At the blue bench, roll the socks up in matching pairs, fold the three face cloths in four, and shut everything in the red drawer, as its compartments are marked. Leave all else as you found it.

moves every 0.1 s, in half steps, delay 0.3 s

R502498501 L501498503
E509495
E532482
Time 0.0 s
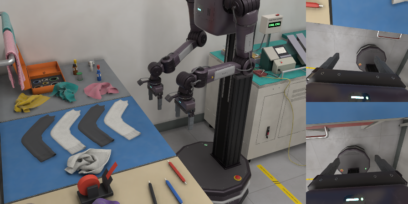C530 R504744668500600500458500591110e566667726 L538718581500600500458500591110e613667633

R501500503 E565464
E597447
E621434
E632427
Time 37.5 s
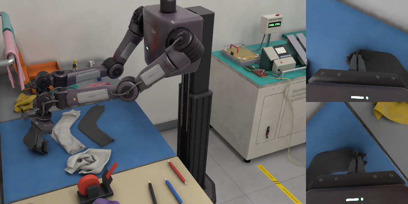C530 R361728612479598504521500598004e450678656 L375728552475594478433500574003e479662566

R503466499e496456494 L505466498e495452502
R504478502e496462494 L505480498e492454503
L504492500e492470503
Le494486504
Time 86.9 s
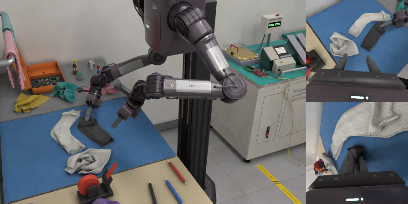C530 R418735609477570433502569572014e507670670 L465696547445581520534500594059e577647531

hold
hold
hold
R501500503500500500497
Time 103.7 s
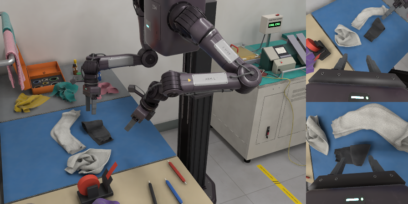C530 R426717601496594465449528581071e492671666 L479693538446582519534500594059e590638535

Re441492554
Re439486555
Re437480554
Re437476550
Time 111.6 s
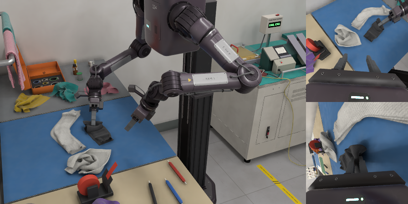C530 R427735599500570429478569569012e488669690 L479693538446582519534500594059e590638535

R480498537502496501500
R474496545502496501500
R475494543502496501500
R481494535502494501500
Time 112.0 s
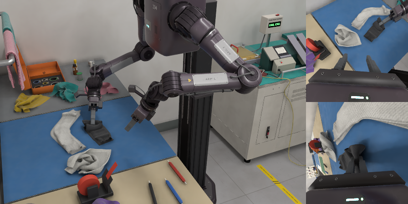C530 R425735603501571429477569569012e489670687 L479693538446582520534500594059e590638535

R490492522508496502500
R497490507517498506500
R502488501523498508500
R504484500524498509500
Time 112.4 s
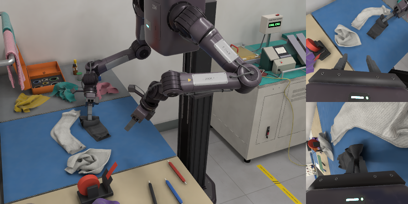C530 R421734610503573432475567570012e485669690 L479693538447582519534500594059e590638535

R504482497526500510500
R504482495526500510500
R504484495525498512500
R504488495525496512500
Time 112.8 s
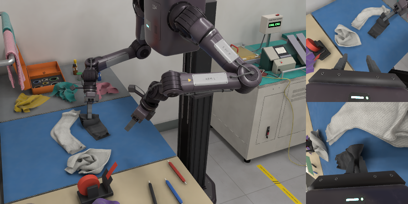C530 R421731610499583444470553580012e485669691 L479693538446582519534500594059e590638535

R506490496526496510500
R507490494528496511500
R506488492527494513500
R508490493527494513500
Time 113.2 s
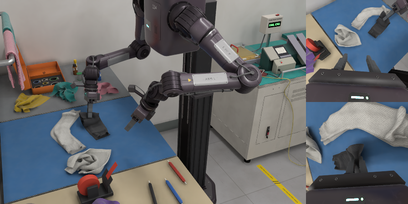C530 R422728608491593464465531588012e483669689 L479693538446582519534500594059e590638535

R508490493527496513500
R508492493527496513500
R508494493528496511500
R508496493528496511500
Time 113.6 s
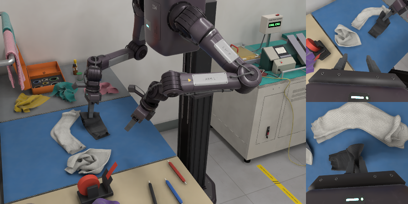C530 R424726606483597484459508591012e479669686 L479693538446582519534500594059e590638535

R509496491527494513505
R508498493526494515500
R508500493526494515500
R508500493526494515500
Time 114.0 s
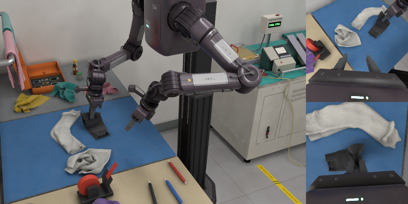C530 R425725604476597502457488589012e474668682 L479693538446582519534500594059e590638535

R511500492526494515500
R511502490526494515500
R510504489526494515500
R510504489526494515500
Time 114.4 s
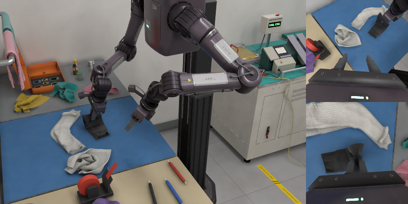C530 R427725602463590522456462581011e465666674 L479693538446582519534500594059e590638535

R511506490526494515500
R512508488526494515500
R512510488525494516500
R512512488527494517500
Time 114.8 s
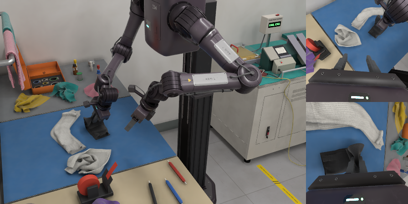C530 R429727599452579538458441569011e461663663 L479693538446582519534500594059e590638535

R512512488520494514500
R510508487508496506500
R511508490
R508506493500498500500
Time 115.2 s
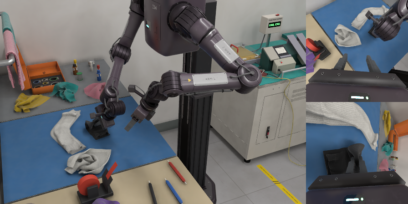C530 R431729596442566549463426556011e461661652 L479693538446582519534500594059e590638535

R506502496500498500510
R502498501498498499507
R500496504500500500513
R499496506
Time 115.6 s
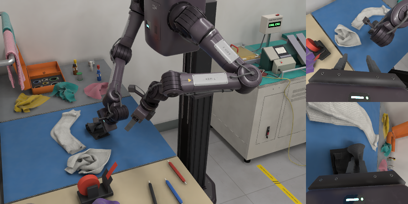C530 R433731593440564549463424554011e463659646 L479693538446582519534500594059e590638535

R499494506500500500518
R499494506
R503492499495500497500
R510488489488500492500
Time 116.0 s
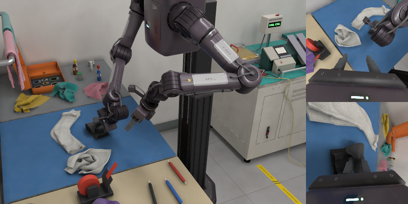C530 R433730594440564549463424554029e462659647 L479693538446582519534500594059e590638535

R515484483484500488504
R518482480482500487500
R514480484477500487507
R506474492473498487500
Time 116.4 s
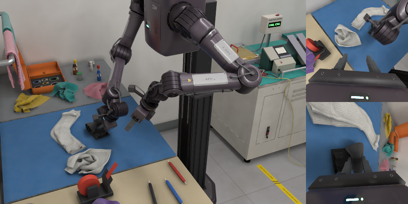C530 R434728591444571544459431559033e462661651 L479693538446582519534500594059e590638535

R502470501471498486507
R499466506469498485500
R496464509469498485506
R495464511470500488500e522514548
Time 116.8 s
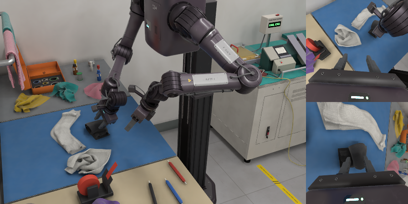C530 R436722589452583528452448571047e463664660 L479693538446582520534500594059e590638535

R495470511470498488507
R495480511471498486500
R494488513471500486504
R495496515471500486500
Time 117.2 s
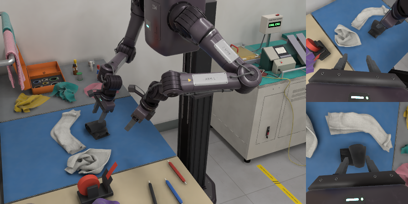C530 R435715591461592506446472579060e468667672 L479693538446582520534500594059e590638535

R493502519472500485504
R491504520473502483500
R490504522472502485504
R489504524474500485500
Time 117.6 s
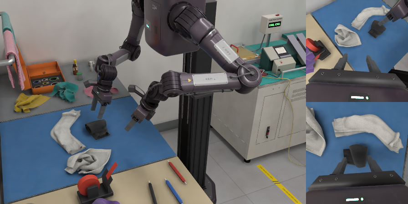C530 R434714593470595488444493583068e472668681 L479693538446582520534500594059e590638535

R489504524474500485504e532500522
R490502522472502485500e526500519
R491502520472502485504e519498516
R495502515473502483500
